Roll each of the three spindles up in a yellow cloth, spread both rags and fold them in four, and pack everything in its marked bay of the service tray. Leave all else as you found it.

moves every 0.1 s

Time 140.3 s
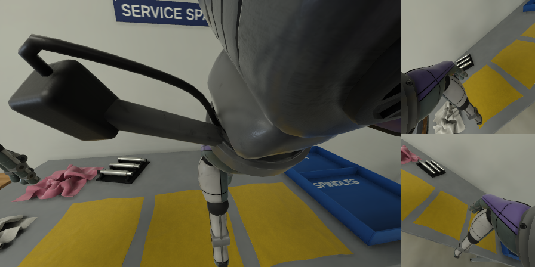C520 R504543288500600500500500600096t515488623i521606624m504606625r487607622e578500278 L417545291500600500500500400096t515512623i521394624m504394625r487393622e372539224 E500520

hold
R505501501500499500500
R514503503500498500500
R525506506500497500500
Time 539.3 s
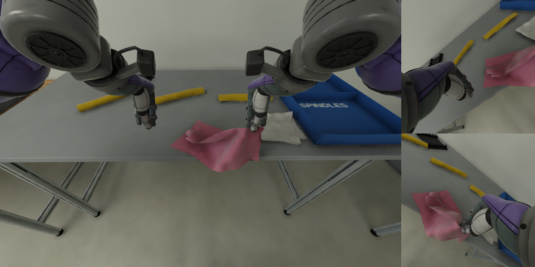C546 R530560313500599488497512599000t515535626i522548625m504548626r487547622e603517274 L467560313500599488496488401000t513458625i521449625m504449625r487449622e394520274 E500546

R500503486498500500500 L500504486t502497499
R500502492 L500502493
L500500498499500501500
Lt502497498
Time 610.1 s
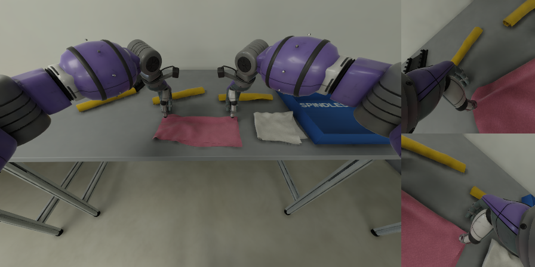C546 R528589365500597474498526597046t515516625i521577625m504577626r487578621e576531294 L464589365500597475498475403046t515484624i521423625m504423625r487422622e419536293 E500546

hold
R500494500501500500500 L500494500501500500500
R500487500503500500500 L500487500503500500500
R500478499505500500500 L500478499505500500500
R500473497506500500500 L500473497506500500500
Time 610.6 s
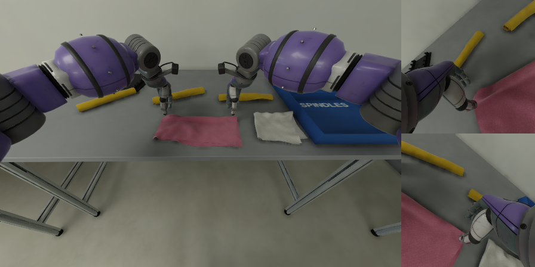C546 R528585365500597477498523597046t515516625i521577625m504577626r487578621e578529293 L465585365499597477498477403046t515484624i521423625m504423625r487422622e417534292 E500546

R500469495507500500500e512482493 L499469495507500500500
R500471493507500500500e512483493 L500471493507500500500
R500476494506500500500 L500475494506500499500
R501484495503500500500 L500484495503500499500
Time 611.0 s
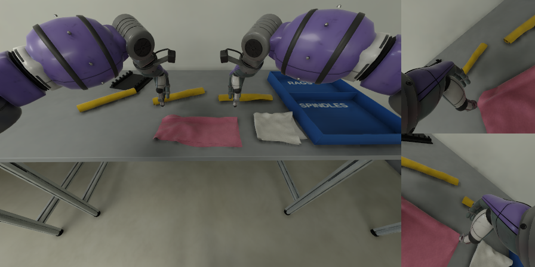C546 R528573363500599488498512599046t515516625i521577625m504577626r487578621e583523291 L465572363500599488498488401046t515484624i521423625m504423625r487422622e412530290 E500546

R500490498501500500500 L500491498501500500500
hold
hold
L500500500500500500500
Rt500498500i500502500m500503500r500502500 Lt500503500i500497500m500497500r500497500
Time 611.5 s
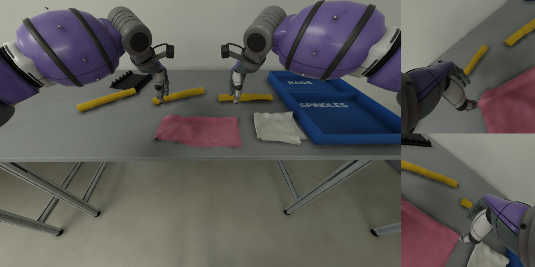C546 R528570362500599489498511599046t515516625i521577625m504577626r487578621e583522290 L465570362500599490498490401046t515484624i521423625m504423625r487422622e411529289 E500546

R499500499501497500500t500496500i500505500m500505500r500505500 L501500497500503500500t500505500i500496500m500495500r500495500
R497501499501493500500 L503501495501507500500t500504500m500496500
R495501499501489500500 L505501491501511499500
R493501499501486501500 L507501489501515499500
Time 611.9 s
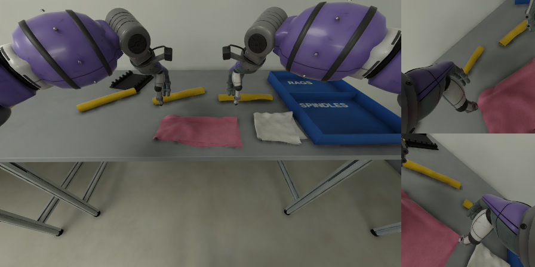C546 R527570362501600490490510599054t515512625i521582625m504582626r487582621e584523290 L466570360499600491489490401054t515488624i521419625m504418625r487418622e409530288 E500546

R493501499501484501500 L508500488501516499500e492500495
R493501499501484501500 L508501488501516499500e492500495
R493501499501484501500 L508501487501516499500
R493501499501484501500 L507501487501516499500
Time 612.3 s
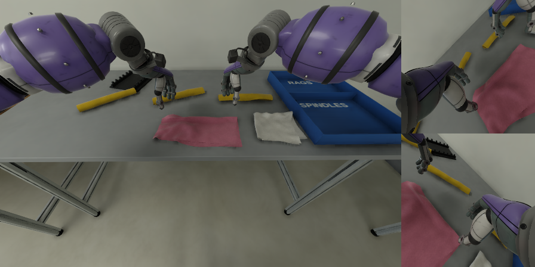C546 R524571362502600492467508594054t515512625i521582625m504582626r487583621e585525290 L469571355498600493466492406054t515488624i521419625m504418625r487418621e406530286 E500546

R493500500502484501500 L508500488501516499500
R493501499502484500500 L508501487501516500500
R493501499501484500500 L508501488501516500500
R493501499501484501500 L508501488501516499500
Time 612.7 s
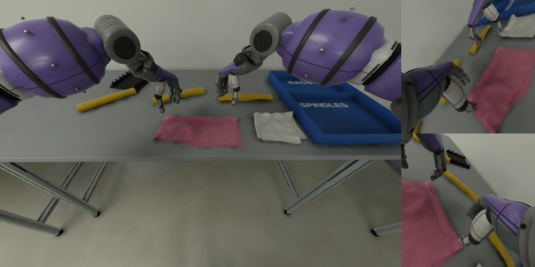C546 R522571361503600495448506585054t515512625i521582625m504582626r487583621e585527290 L472571351497600495447494415054t515488624i521419625m504418625r487418621e404532284 E500546

R493501499501484501500e497502502 L508501488501516499500
R493501499501484501500 L508501487501516499500
R492501499501484501500 L508501488501516499500
R490503498501484501500 L509503489501516499500
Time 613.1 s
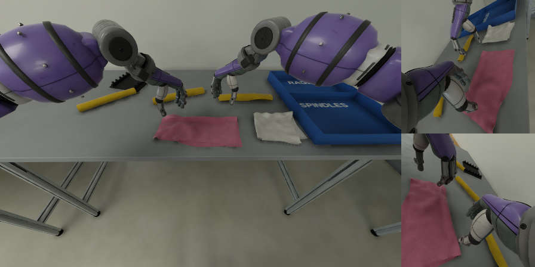C546 R518571361502600497427504568054t515512625i521582625m504582626r487583621e583529291 L476571345498600498426497432054t515488624i521419625m504418625r487418621e402534283 E500546

R488504498501485501500 L512504491500515499500e503502502
R486505498501484501500 L514505491500516499500e504502503
R484506497500484501500 L514505492500516499500
R483507497500484501500 L515507492500516499500
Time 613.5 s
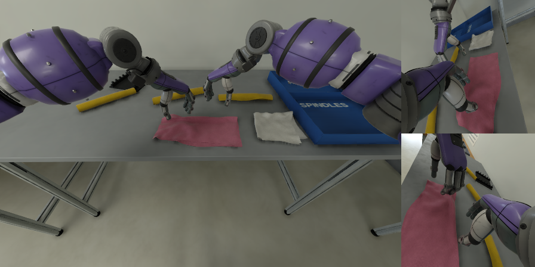C546 R512573360501600499413502550054t515512625i521582625m504582626r487583621e579532293 L481573341498600499413498451054t515488624i521419625m504418625r487418621e404535285 E500546

R483505497501484501500 L515506493500516499500
R484506497501484502500 L514507493500516499500
R484506497500484502500 L515506492500516499500
R484506497500485501500 L515506492501516499500
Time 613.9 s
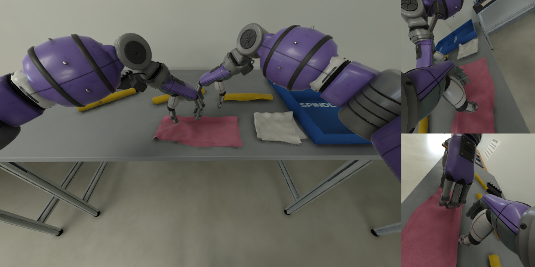C546 R505575359499600500404499528054t515512625i521582625m504582626r487583621e572535296 L488576338500600499404499473054t515488624i521419625m504418625r487418621e408538287 E500546

R483507497500484501500 L515506492500516498500
R484507497501485501500 L514507493500515499500
R486511497501486501500 L513511494500513499500
R490516498500489501500e484506502 L511516494500511499500
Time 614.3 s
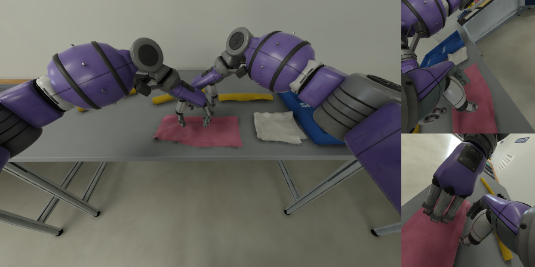C546 R499578358498600500400498508054t515512625i521582625m504582626r487583621e563538298 L493578335501600500400501493054t515488624i521419625m504418625r487418621e414541290 E500546

R494520499e490506501 L506519497
R498519500500498500500 L502519499500502500500
R500513500 L500513500
R500504500
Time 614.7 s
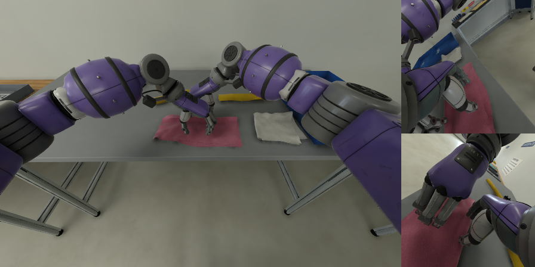C546 R497587357497600500400497500054t515512625i521582625m504582626r487583621e560541298 L495587334502600499400502500054t515488624i521419625m504418625r487418621e415545290 E500546

hold
hold
R500504500 L499503500
R500508500 L499507500
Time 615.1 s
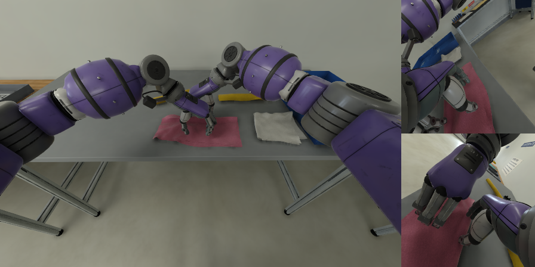C546 R497587357497600500400497500054t515512625i521582625m504582626r487583621e560541298 L495587334502600500400502500054t515488624i521419625m504418625r487418621e415546290 E500546

R500509500 L499510500
R500509500 L500509501
R499509500 L500509500
R499509500 L500509500e499502499
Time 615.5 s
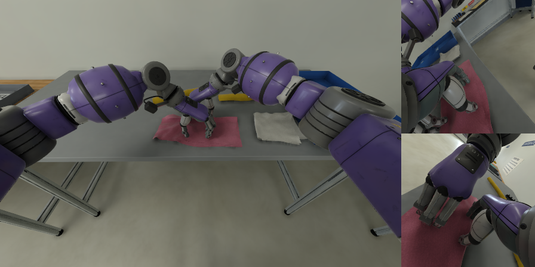C546 R497591357497600500400497500054t515512625i521582625m504582626r487583621e560543298 L495591334502600499400502500054t515488624i521419625m504418625r487418621e415548289 E500546

Le499499500
R500502500 L500501500
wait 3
Lt500501500
L500501500
Rt500499499i501500500m499500499
hold
hold
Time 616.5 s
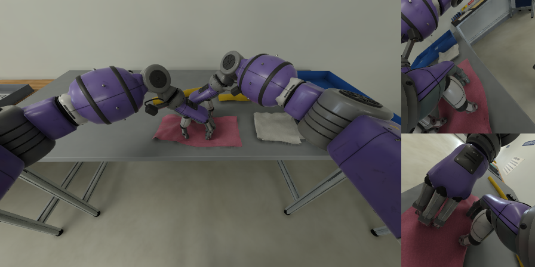C546 R497592357497600500400497500055t515512624i521582625m504582625r487583621e560544298 L495592334501600500400501500054t515488624i521419625m504418625r487418621e415547289 E500546

hold
Ri499500500m500500501
Rt500506501i499495500m500496501r500495500 Lt500495500i500505500m500505500r500505500
hold
Ri500495500m500495500r500495500 Li500505500m500505500r500505500
Rt500504500i500495500m500494500r500495500 Lt500496500i500505500m500505500r500505500
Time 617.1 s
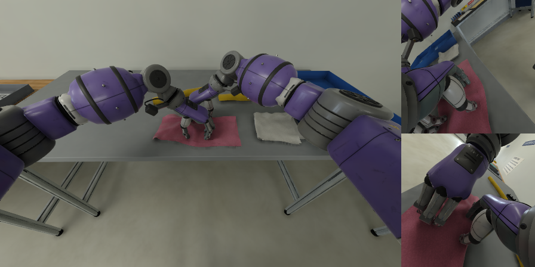C546 R497592357497600500400497500046t515516625i521577625m504578626r487578621e560544298 L495592334501600500400501500046t515485624i521423625m504423625r487422622e415547289 E500546

Rt500504500i500495500m500494500r500495500 Lt500496500m500505500r500505500
Rt500504500i500495500m500494500r500495500 Lt500496500i500504500m500505500r500505500
Rt500504500i500495500m500494500r500495500 Lt500496500i500504500m500505500r500505500
Rt500505500i500495500m500494500r500495500 Lt500495500i500504500m500505500r500505500
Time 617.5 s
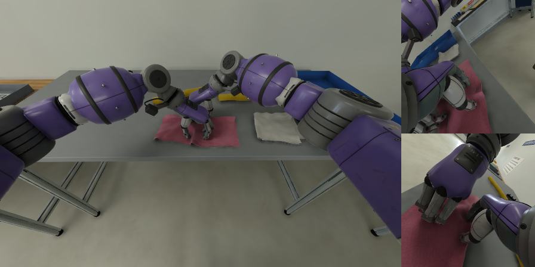C546 R497592357497600500400497500037t515519625i521571626m504570626r487572621e560544298 L495592334501600500400501500038t515482624i521428625m504429625r487428622e415547289 E500546

Rt500505500i500494500m500494500r500495500 Li500504500m500505500r500505500
Rt500506500i500494500m500494500r500495500 Lt500495500i500504500m500505500r500505500
Rt500506500i500494500m500494500r500495500 L500502500t501495500i500504500m500505500r500505500
Rt500506500i500494500m500494500r500495500 Lt501495500i500505500m500505500r500505500
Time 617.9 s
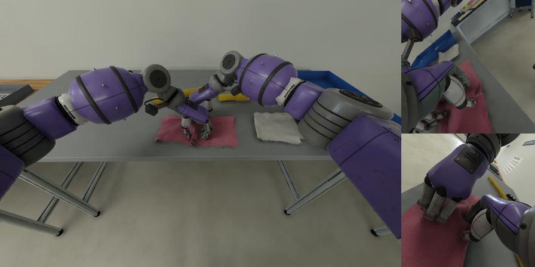C546 R497592357497600500400497500024t515524625i521564626m504563626r487565621e560544298 L495592334501600500400501500028t514478624i521433625m504435625r487435622e415547289 E500546

Rt500507500i500494500m500494500r500495500 Lt501495500i500505500m500505500r500505500
Rt500507500i500494500m500494500r500495500 Lt500494500i500505500m500505500r500505500
Rt500507500i500494500m500494500r500495500 Lt500494500i500505500m500505500r500505500
Rt500507499i500494499m500494499r500495500 Lt500494500i500505500m500505500r500505500
